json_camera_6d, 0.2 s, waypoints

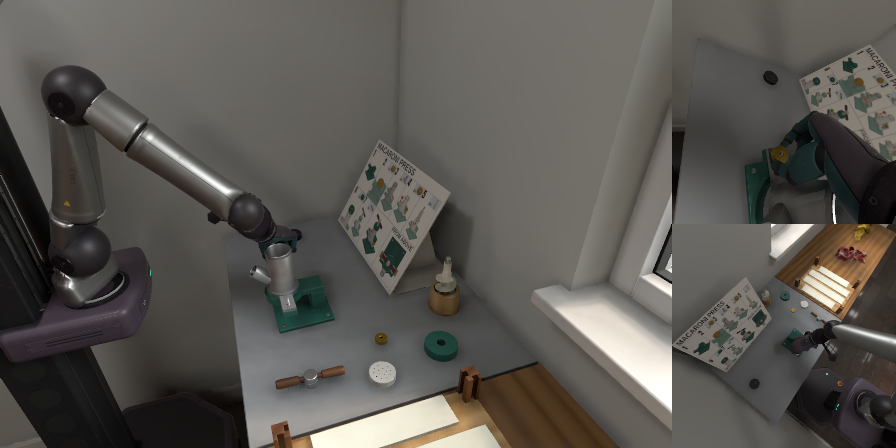R -147 98 1042, 6 86 50, 35 -49 80, 11, tips 15 29 124, 15 65 125, 6 45 63, -10 42 56, -22 42 51. Base. Camera 700, -5 -86 -50
{"arm": {"position": [-0.147, 0.098, 1.042], "rotation": [-0.936, -0.128, 0.327, 0.347, -0.486, 0.802], "gripper": 0.011, "thumb": [0.015, 0.029, 0.124], "index": [0.015, 0.065, 0.125], "middle": [0.006, 0.045, 0.063], "ring": [-0.010, 0.042, 0.056], "little": [-0.022, 0.042, 0.051]}, "base": [0.000, 0.000, 0.000]}

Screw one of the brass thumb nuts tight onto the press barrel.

{"arm": {"position": [-0.147, 0.098, 1.042], "rotation": [-0.936, -0.128, 0.327, 0.347, -0.486, 0.802], "gripper": 0.000, "thumb": [0.015, 0.026, 0.124], "index": [0.015, 0.068, 0.125], "middle": [0.006, 0.045, 0.064], "ring": [-0.010, 0.041, 0.057], "little": [-0.022, 0.041, 0.053]}, "base": [0.000, -0.001, 0.000]}
